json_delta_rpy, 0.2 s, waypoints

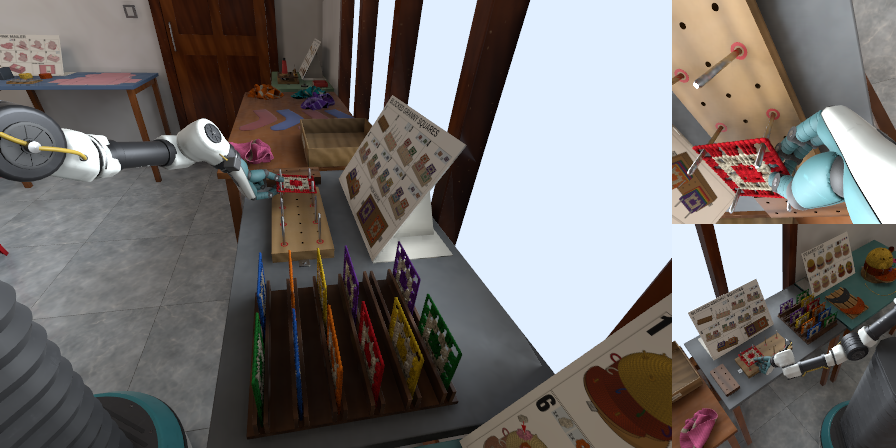R 641 -295 72, 85 -49 -21, -18 12 -98, 1, tips 15 39 124, 23 55 125, 6 54 125, -10 43 56, -22 42 51. Base. Camera -1 -700 445, 78 29 -56, 37 -93 3

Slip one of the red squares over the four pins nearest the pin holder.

{"arm": {"position": {"x": 0.8, "y": -0.6, "z": -10.0}, "rotation": {"roll": 3.9, "pitch": 2.1, "yaw": 0.1}, "grip": 0.00, "thumb": {"thumb_x": 1.0, "thumb_y": 15.1, "thumb_z": -5.6}, "index": {"index_x": -1.3, "index_y": -6.8, "index_z": -2.6}, "middle": {"middle_x": -0.3, "middle_y": -7.2, "middle_z": -3.1}, "ring": {"ring_x": -0.1, "ring_y": 0.2, "ring_z": -0.1}, "little": {"little_x": 0.6, "little_y": -0.4, "little_z": 0.9}}}
